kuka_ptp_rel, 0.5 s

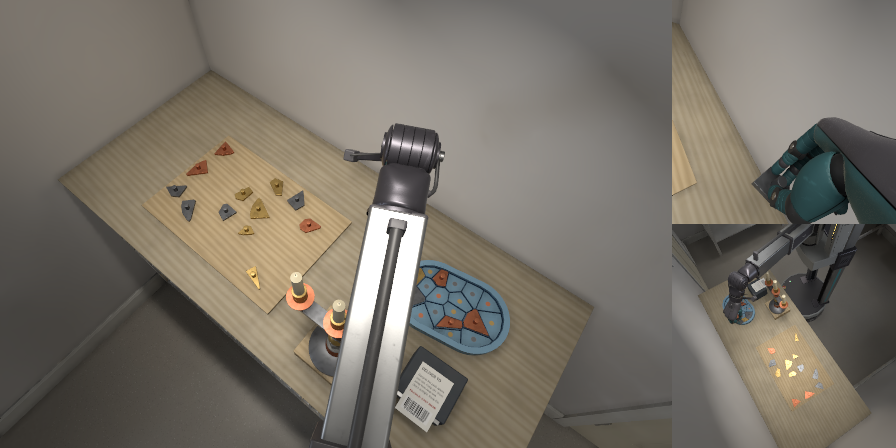R joints -36 105 263 1 -68 -1, 708 503 332, 0 0 -100, 80 60 0, 8, tips 15 37 122, 24 62 123, 7 59 123, -8 30 73, -17 31 65. Torso joints 695. Base. Camera 307 217 971, 32 37 -87, 76 -65 1

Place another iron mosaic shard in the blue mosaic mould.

PTP_REL {A1 7.13, A2 0.00, A3 0.9, A4 16.34, A5 -4.74, A6 -26.93}
GRIP(0.0)
SET_thumb({thumb_x 1.1, thumb_y -0.1, thumb_z 0.0})
SET_ring({ring_x 0.4, ring_y 0.1, ring_z -1.1})
